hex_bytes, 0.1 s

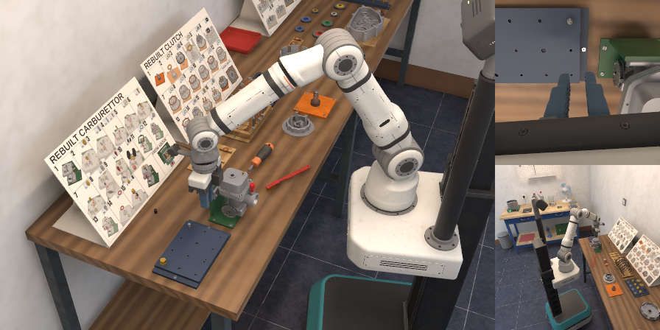R -104 1141 1164, 0 100 0, 33 0 94, 17. Base. Camera 2119, 0 66 75, 100 0 0

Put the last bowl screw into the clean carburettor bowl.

8BC7EF8C27FE8047BBD86800800800
